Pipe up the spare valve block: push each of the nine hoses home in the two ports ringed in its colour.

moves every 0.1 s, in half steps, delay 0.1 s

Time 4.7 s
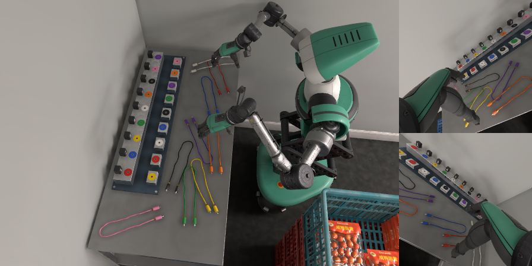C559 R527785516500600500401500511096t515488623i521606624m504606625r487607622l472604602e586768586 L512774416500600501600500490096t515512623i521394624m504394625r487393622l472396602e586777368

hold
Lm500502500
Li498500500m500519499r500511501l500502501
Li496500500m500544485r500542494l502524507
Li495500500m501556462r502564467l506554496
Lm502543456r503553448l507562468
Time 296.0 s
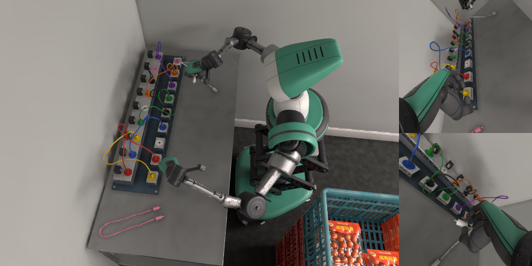C559 R487808515504595530401499516002t518535606i518558608m507545561r490544555l478542550e547790568 L466810387488599498531501405011t518472606i517434608m506456574r490460566l479461560e545804350

R463486445522470499500t501518490i504482487e466446464
R460484449522470502500t502521488i504480485e470456462
R456488454522470502500t503523485i505478482e471474461
R450486459520470503500t503525483i506476480
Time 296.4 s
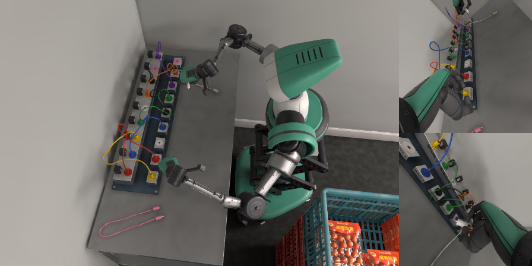C559 R478805505496588546400499494002t518535606i519558608m507546562r490543556l478542551e540781560 L466810387488599498531501405011t518472606i517434608m506456574r490460566l479461560e545804350

R448490465521468504500t503526482i506475479
R446492468522468506500
R443492472522468506500
R442494477520470507500
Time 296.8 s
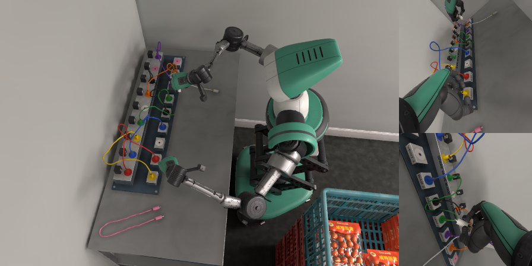C559 R465803498482579558404499471001t518535606i518558608m507546562r490543556l478542551e535779552 L466810387488599498531501405011t518472606i517434608m506456574r490460566l479461560e545804350

R442496482519470510500
R440498487520468512500
R440500490518468513500
R439504493518468513500
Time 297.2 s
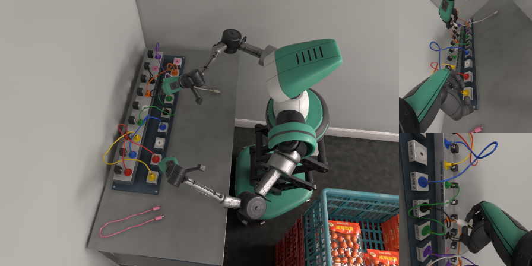C559 R450802495461567563415499448001t518536606i518558608m507546562r490543556l478542551e534779549 L466810387488599498531501405011t518472606i517434608m506456574r490460566l479461560e545804350

R441508496517468514500
R440512499518468515500
R436518501516468516500
R435528502516468516500
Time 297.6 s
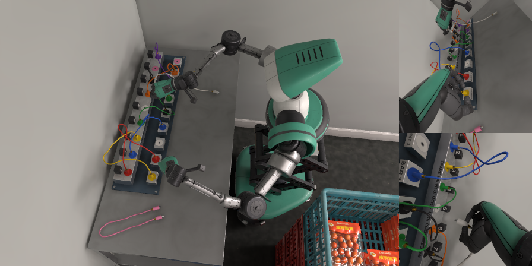C559 R438804494443555561427499432001t518536606i518558608m507546562r490543556l478542551e533782549 L466810387488599498531501405011t518472606i517434608m506456574r490460566l479461560e545804350

R431540504513472516500
R429556505510478513500
R439562506505486509500i507474478
R459556504e493524483
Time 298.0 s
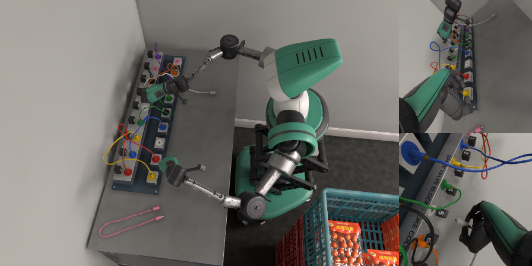C559 R422815495429544555439499421001t518536606i518558608m507546562r490543556l478542551e532788547 L466810387488599498531501405011t518472606i517434608m506456574r490460566l479461560e545804350

R479540503
R494518501
Rt502522486i506477481
Rt502518490i505480485m500500499r499501498l500500499
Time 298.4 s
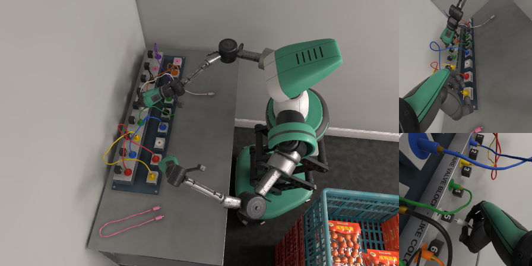C559 R420819495428544554439499421001t518535606i518558608m507546562r490543556l478542551e531790545 L466810387488599498531501405011t518472606i517434608m506456574r490460566l479461560e545804350

Rt501514493i504483488m500501498
Rt500510495i503486491m500500499
Rt500511495r500500501l501500500
L500500500
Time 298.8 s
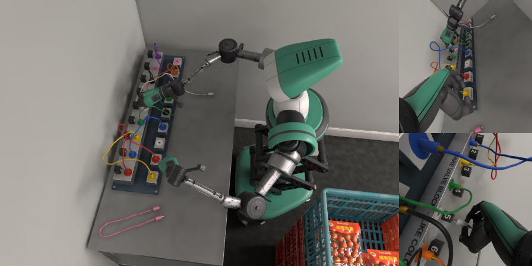C559 R420819495428544554439498421002t518535606i519558608m507546561r489544554l477542550e531790545 L466810387488599498531501405011t518472606i517434608m506456574r490460566l479461560e545804350

hold
Rm500500501l501500501 L501500497
hold
hold
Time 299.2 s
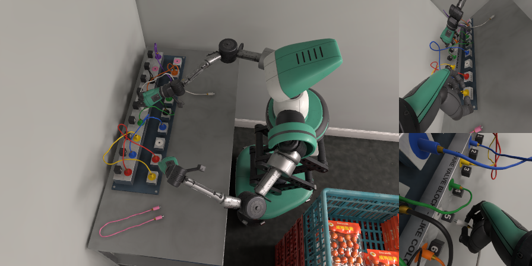C559 R420819495429544554439498421002t518534606i519558608m507546562r490544556l478542550e531790545 L466810386488599498531501405011t518472606i517434608m506456574r490460566l479461560e545804350

R497516502 L501500502
R492532502
R491540500499500498500
R493538499
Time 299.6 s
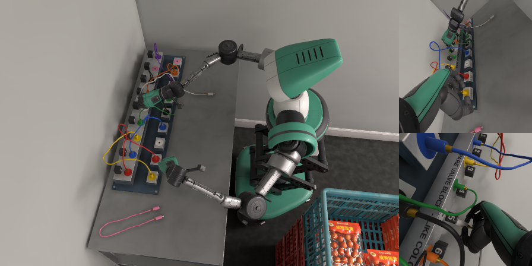C559 R419824495429545554439499421002t518534606i519558608m507546562r490544556l478542551e531793544 L466810387488599498531501405011t518472606i517434608m506456574r490460566l479461560e545804350

R496530500t502514492i503486492
R500522500
R507512496
R515502494
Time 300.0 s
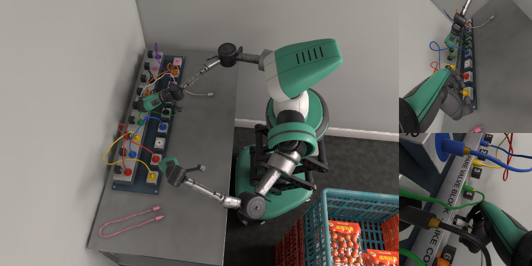C559 R419829495429545554439498421002t518535606i518558608m507546562r490544556l478542551e531796543 L466810387488599498531501405011t518472606i517434608m506456574r490460566l479461560e545804350

R518498495t501516492i503485491m500500501
R518498495t502518490i504482489
R518500492t502521487i504480486
R515500494t503524484i505477483
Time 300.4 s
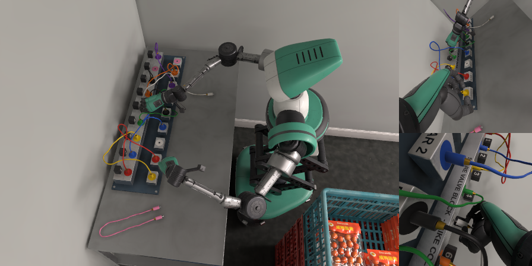C559 R423829493429545554439498421002t518535606i519558608m507546563r490544556l478542551e532796545 L466810387488599498531501405011t518472606i517434608m506456574r490460566l479461560e545804350

R503500501t504526482i506475481
R489498504t504528479i506473478
R481498506t503525483i506476482m500500499
R480498509t502521486i505479485m500500498r500500498l500500499
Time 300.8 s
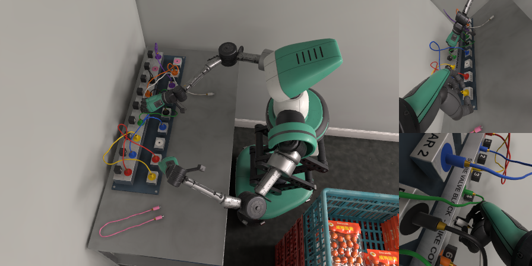C559 R421829494429545554439498421001t518535606i518558608m507546563r490544556l478542551e531796544 L466810387488599498531501405011t518472606i517434608m506456574r490460566l479461560e545804350

R489498504t501517490i504482489r500501498
Rt501514492i503485491r500500499
hold
R500500500
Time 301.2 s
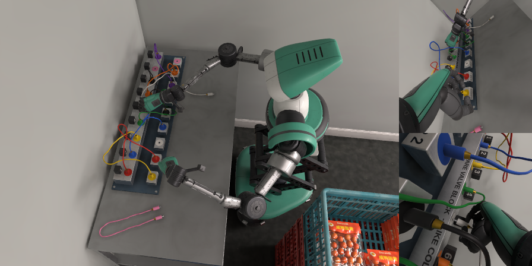C559 R419829495429545554439498421002t518535606i519558609m507546561r490544555l478542550e531796544 L466810387488599498531501405011t518472606i517434608m506456574r490460566l479461560e545804350

Rm500500501r500500501l500500501
hold
hold
hold
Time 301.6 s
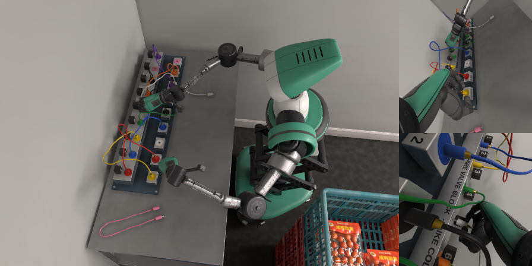C559 R419829495429545554439498421002t518535606i519558609m507546562r490544556l477542550e531796544 L466810387488599498531501405011t518472606i517434608m506456574r490460566l479461560e545804350

hold
hold
R497498502
R493500504
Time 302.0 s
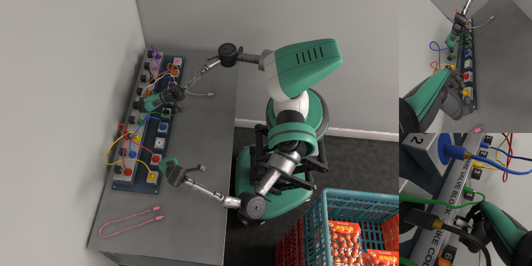C559 R419829495429545554439499421002t518535606i519558609m507546562r490544556l477542550e531796543 L466810387488599498531501405011t518472606i517434608m506456574r490460566l479461560e545804350

R495502503e499494498
R498504501
R500506500
R500508500
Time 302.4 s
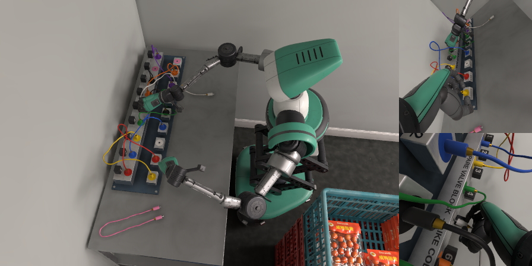C559 R418830495429545554439498421002t518535606i519558609m507546562r490544556l477542550e531796543 L466810387488599498531501405011t518472606i517434608m506456574r490460566l479461560e545804350

R502508499498500501500
R503510498t502517490i503482489m500499501
R506514499498500501500t503520487i504480486
R507516496497500502500t503523485i504478484
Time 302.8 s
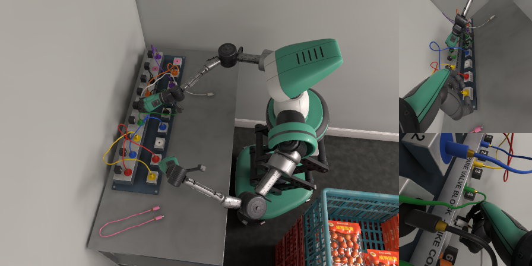C559 R419830495428545553439496421001t517535606i518558609m507545562r490544556l477542550e531797544 L466810387488599498531501405011t518472606i517434608m506456574r490460566l479461560e545804350

R509518495497500502500t504525483i506476481
R507518496497500502500t505527481i507474479
R503514498t506528479i507473477 L497500499
hold
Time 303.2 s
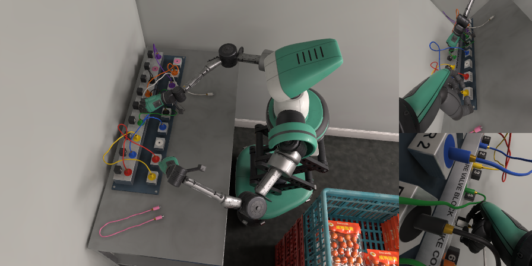C559 R420831495427545552439493421001t516535606i518558609m507545563r490544556l477542550e532798545 L466810387488599498531501405011t518472606i517434608m506456574r490460566l479461560e545804350

hold
hold
R503520496495500503500
R503526496490500506500
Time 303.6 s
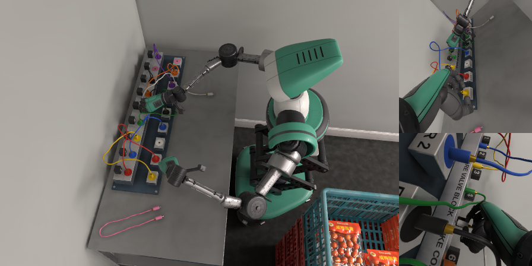C559 R420831495427544551439491421001t516536606i518558609m507545563r490544556l477542550e532799545 L466810387488599498531501405011t518472606i517434608m506456574r490460566l479461560e545804350

R502532499490500506500
R500536500491500505500
R500540500491500505500
R500542500493500504500
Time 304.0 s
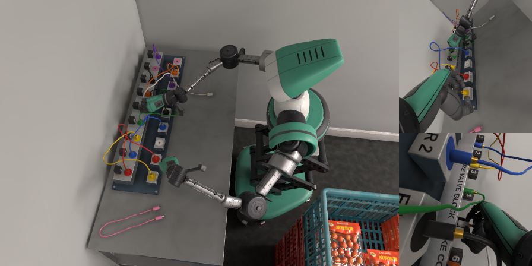C559 R420834495424544548440481422000t512537605i518559608m507545563r490544556l477542550e533803546 L466809387488599498531501405011t518472606i517434608m506456574r490460566l479461560e545804350

R498540501495500503500
R498530501497500502500
R498530501496498500500
R498528501
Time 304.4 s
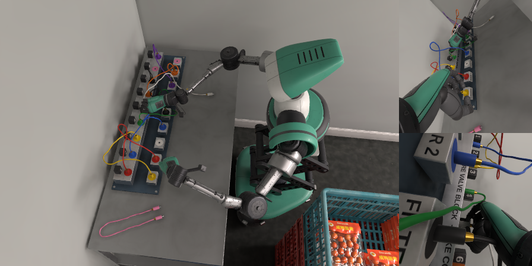C559 R420834494423544546441477423000t511537605i518559608m507545563r490544556l477542550e534805547 L466809386488599498531501405011t518472606i517434608m506456574r490460566l479461560e545804350

R498520501508500493500
R498510497518500488500
R498500497519500485500
R499494494516500487500
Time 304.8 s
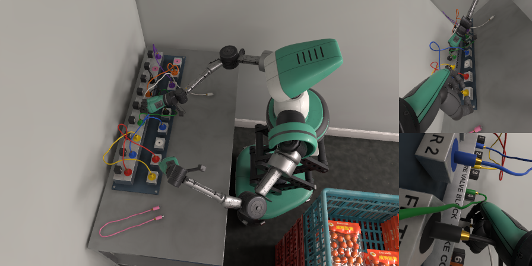C559 R420834494426545550440488421000t513537606i518559608m507545563r490544556l477542550e533801546 L466810387488599498531501405011t518472606i517434608m506456574r490460566l479461560e545804350

R500496496510500492500
hold
hold
hold
Rt506525482i506474481m500500501r500499501l501499501
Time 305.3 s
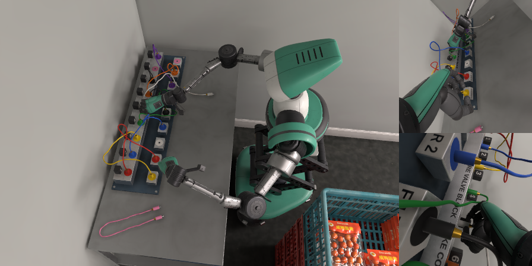C559 R420833494427545552439493421000t515536606i518559608m507545563r490544556l478542551e532800545 L466810387488599498531501405011t518472606i517434608m506456574r490460566l479461560e545804350

Rt504513492i503486491m500499505r500499502l501498503
Rt503498499i500501498m500499506r500496506l501498505
Rt503492501i499507500m500498508r500497509l501498505
Rt503492502i499508500m500500507
Rt502492501i499507500
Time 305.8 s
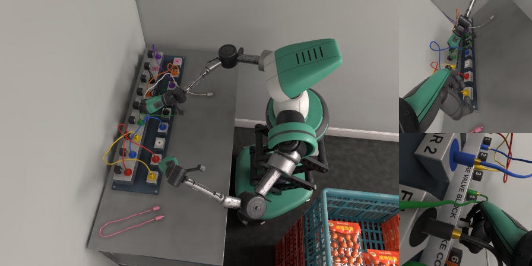C559 R420833494427545552439493421010t518529607i518565608m507543572r490540565l479539556e532799545 L466810387488599498531501405011t518472606i517434608m506456574r490460566l479461560e545804350

Rt500497500i499505500m500501503l500500502
Rt499500499
Rt499502499
Rt500502500i500499500l500500502
R512490498t500501500e502488508 L505504513501502497500
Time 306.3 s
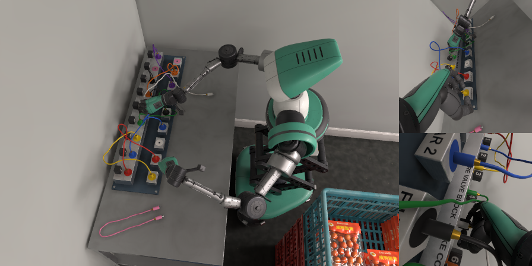C559 R420833494427545552439493421014t517528606i517569608m507544574r490540566l478539558e532799545 L466810387488599498531501405011t518472606i517434608m506456574r490460566l479461560e545804350

R536472491i500498500 L515510540501502493500
R560452492496502497500 L525516566502504487500
R577442499492506490500i500498500l501500500 L530520586503508485500
R584434508488508486500 L534520598504508482500
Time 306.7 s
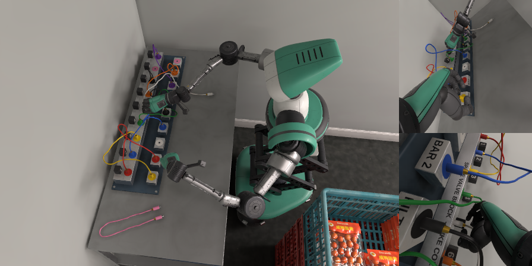C559 R429826493428547551439492421012t517528606i517567608m507544574r490540566l478539559e535795552 L469812396495600499529500404011t518472606i517434608m506456574r490460566l479461560e543807353

R587434513486508483500e527462549 L534520602504506482500
R587434521484510484500e528460546 L531520602503506485500
R586432523484510484500 L531520602504506486500
R583432527486510483500 L531520602505506488500
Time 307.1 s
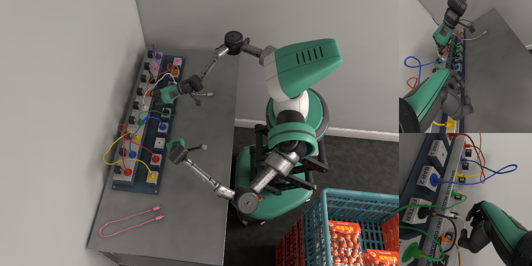C559 R450811496438561549433491427011t517528606i517566608m507544574r490540566l479539559e541788562 L477818421509600501523499403011t518472606i517434608m506456574r490460566l479461560e537811360

R581428531486508483500 L531520602503504489500
R579428532486508483500 L531522602503504489500e477512540
R577426535487510484500 L531520602503504489500
R574424539487510484500 L529518603503504489500
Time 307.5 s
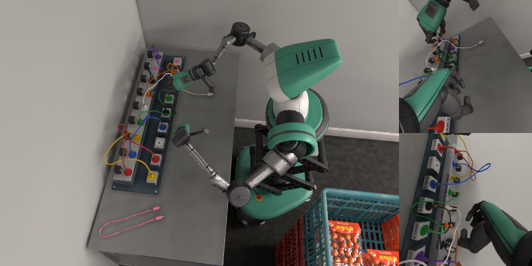C559 R466798502447571546428491431011t517528606i517566608m507544574r490540566l479539559e549781570 L483822440516599502520499402011t518472606i517434608m506456574r490460566l479461560e532814369

R571426541484510484500 L529522603503504489500
R565422544483510482500e540468526 L528522601502504492500
R563420547482510480500 L528520601502504492500
R559416549482510480500 L528520601504504491500
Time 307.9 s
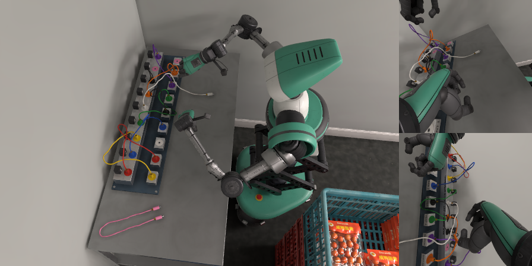C559 R481783510458581540423492437011t517528606i517566608m507544574r490540566l479539559e558775576 L490826462524597503517499401011t518472606i517434608m506456574r490460566l479461560e527818382

R554416552481512478500 L529522603503504489500
R545416553478512478500 L527524602501504490500
R535420551477512476500 L527522602502504492500
R524434544480512477500 L527524602504504491500
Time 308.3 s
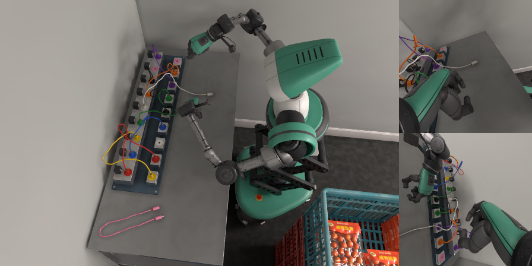C559 R492766521474592530417495444011t517528606i517566608m507544574r490540566l479539559e562771578 L496831484531595503513499401011t518472606i517434608m506456574r490460566l479461560e524820398

R513452532484510484500 L526526600503504489500
R506472519490506490500 L525530598503504489500
R502486508 L526532600505504488500
L524536597505504488500e504486573
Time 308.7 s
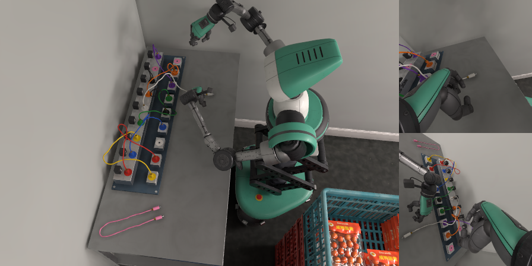C559 R495757527486597521414499449011t517528606i517566608m507544574r490540566l479539559e561768576 L502838509541591504509500400011t518472606i517434608m506456574r490460566l479461560e524820415

R500500500 L521542587503504489500e497470561
L515540565502504492500e497470545
L508538539e498482526
L502526520e499490510
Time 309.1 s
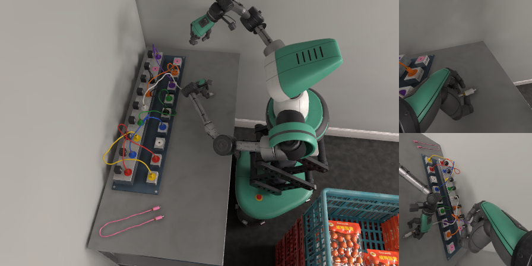C559 R495758527486597522414499449011t517528606i517566608m507544574r490540566l479539559e561768576 L506846523547588504506501400011t518472606i517434608m506456574r490460566l479461560e524814426

L500514504
L500502500
hold
hold
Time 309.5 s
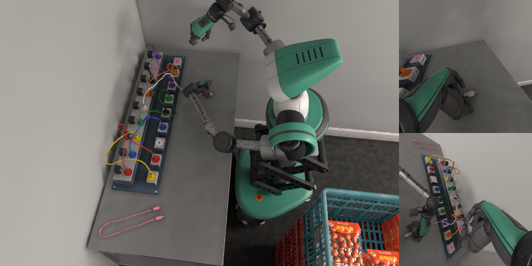C559 R495758527486597522414499449011t517528606i517566608m507544574r490540566l479539559e561768576 L506848524547588504507501400011t518472606i517434608m506456574r490460566l479461560e524814426

L498508497499494498500
L497516495499490498500e497502486
L498518497e496498489
L500516500e497496495
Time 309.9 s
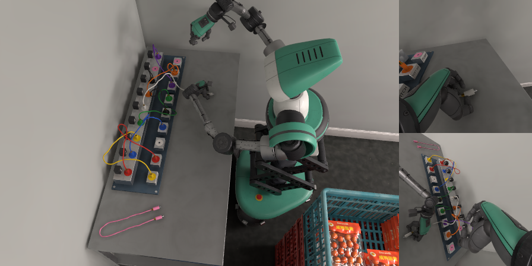C559 R495758527486597522414499449011t517528606i517566608m507544574r490540566l479539559e561768576 L506851524547588506511501401011t518472606i517434608m506456574r490460566l479461560e524814424

L500518500e497498499
L500514500e497498499
L500508500
hold
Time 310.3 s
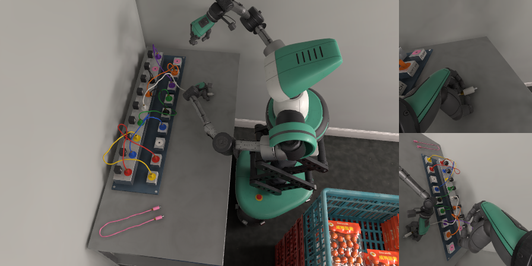C559 R495758527486597522414499449011t517528606i517566608m507544574r490540566l479539559e561768576 L506854524547588506511501401011t518472606i517434608m506456574r490460566l479461560e524814424

hold
Lt500495500i501505500
hold
Li501505500
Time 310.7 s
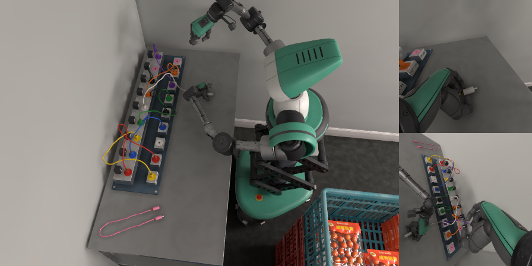C559 R495758527486597522414499449011t517528606i517566608m507544574r490540566l479539559e561768576 L506854524547588506511501401007t518469607i518437608m506456574r490460566l479461560e524814424

Li500505500
Lt500499500i500505500
Lt500502500i500501500
Lt501492495i502510494m501500498r500500499l500500499
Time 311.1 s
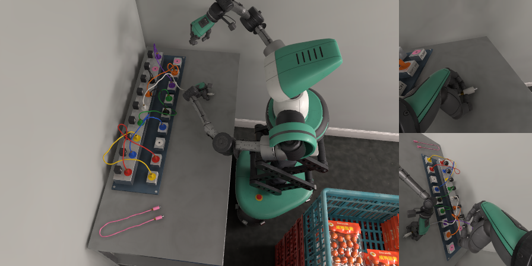C559 R495758527486597522414499449011t517528606i517566608m507544574r490540566l479539559e561768576 L506854524547588506511501401004t518468607i518441609m506456575r490460566l479461560e524814424

Lt502481488i504519486m501500497r500500497l501500497
Lt504472481i506526479
Li506525480m500500497r500500497
L502496499t503474483i505525482m500500497r500500497l501500497
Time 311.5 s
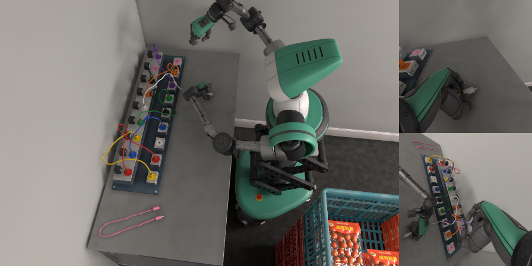C559 R495758527486597522414499449011t517528606i517566608m507544574r490540566l479539559e561768576 L506854524547588506511501401001t518465606i518442607m507456571r490460563l479461557e524814424

L502490499t503478486i505522485m500500497e494488497
L499478498t502483490i504518489m500500497r500500497e491478496
L499466498t501487492i503515491m500500497r500500497l500500498e486470496
L500468500t501488493i503514492m500500497l500500498e488472495
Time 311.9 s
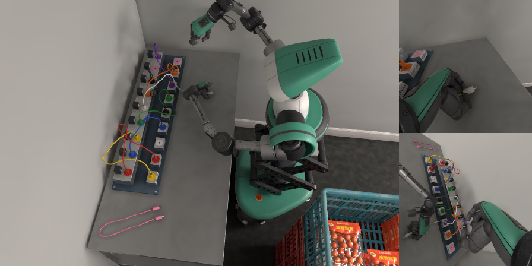C559 R495758527486597522414499449011t517528606i517566608m507544574r490540566l479539559e561768576 L505849524547588506511501401001t518465606i518442608m507456567r490460560l479461554e522810423

L500484500m500500497r500499497l500500498
L500494500499500498500
Lt501487492i503514491m500500497l500499499
hold
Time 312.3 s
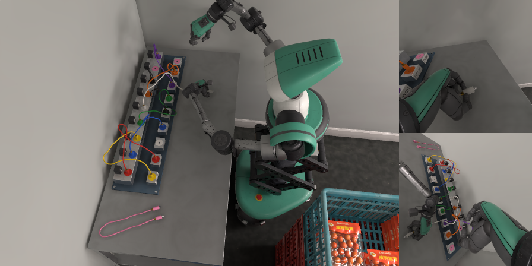C559 R495758527486597522414499449011t517528606i517566608m507544574r490540566l479539559e561768576 L505847524548588506511500401002t518466606i518442608m507456564r491459557l479461552e521808423

Lt501485492i503515491m500499498r499499499
Li503515490l500499499
Lt502485491i503516490r499498499
Ll500499499
